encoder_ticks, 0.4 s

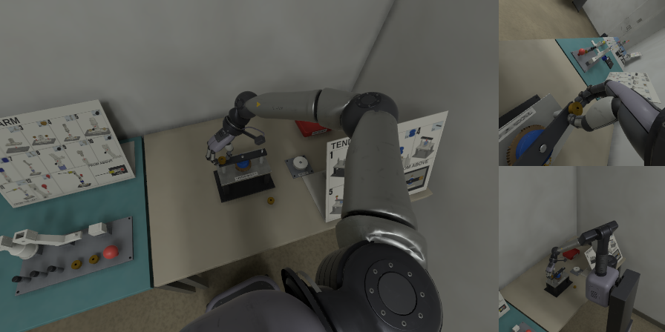R joints 94 45 63 83 136 51 104, 508 -110 170, 0 0 -100, -2 100 0, 23, tips 13 22 104, 20 57 105, 6 57 105, -8 34 55. Torso joints 844. Base. Head -24 57. Camera 115 -30 743, 49 -22 -84, -41 -91 0
3119,2563,2768,2991,3592,2628,3227,23,13,22,104,20,57,105,6,57,105,-8,34,55,844,0,0,2048,1775,2701

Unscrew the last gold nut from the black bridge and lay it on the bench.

3062,2407,2822,2750,3609,2962,2840,3,15,43,97,19,46,102,5,47,102,-8,34,52,844,0,0,2048,1775,2699
